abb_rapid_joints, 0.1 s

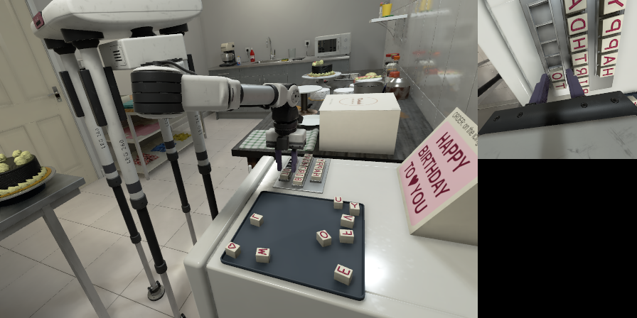R joints 37 101 -98 130 -87 78 -19, 567 165 36, -1 -2 -100, 93 36 -1, 34. Torso joints 648. Base. Camera 989 -406 409, -68 60 -42, 70 70 -12
MoveAbsJ [36.6,100.8,-98.5,129.8,-86.6,77.5,-19.2], vmax, fine, tool0;
g_MoveTo 34.1;
Set_torso [648.0];
Set_base [0.0,0.0,0.0];

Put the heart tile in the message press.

MoveAbsJ [39.0,102.3,-95.9,130.6,-84.3,78.1,-16.3], vmax, fine, tool0;
